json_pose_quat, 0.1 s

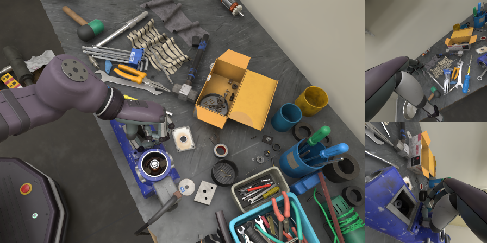R 702 -207 104, 1 -59 -81, 100 -5 4, 0, tips 17 31 121, 18 50 122, 7 37 66, -10 36 58, -23 35 52. L 611 174 333, 0 0 -100, -100 0 0, 114, tips 15 24 137, 21 -109 141, 4 -109 140, -13 -110 136, -28 -111 118. Camera 622 -392 690, 26 33 -91, 87 -49 7
{"right": {"position": [0.702, -0.207, 0.104], "rotation": [0.226, 0.692, 0.653, -0.208], "gripper": 0.000, "thumb": [0.017, 0.031, 0.121], "index": [0.018, 0.050, 0.122], "middle": [0.007, 0.037, 0.066], "ring": [-0.010, 0.036, 0.058], "little": [-0.023, 0.035, 0.052]}, "left": {"position": [0.611, 0.174, 0.333], "rotation": [0.001, 0.707, -0.707, -0.001], "gripper": 0.114, "thumb": [0.015, 0.024, 0.137], "index": [0.021, -0.109, 0.141], "middle": [0.004, -0.109, 0.140], "ring": [-0.013, -0.110, 0.136], "little": [-0.028, -0.111, 0.118]}}

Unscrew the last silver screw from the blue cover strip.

{"right": {"position": [0.702, -0.206, 0.101], "rotation": [0.252, 0.584, 0.752, -0.175], "thumb": [0.017, 0.038, 0.119], "index": [0.019, 0.041, 0.118], "middle": [0.007, 0.038, 0.065], "ring": [-0.010, 0.037, 0.058], "little": [-0.023, 0.036, 0.052]}, "left": {"rotation": [0.000, 0.707, -0.707, 0.000]}}
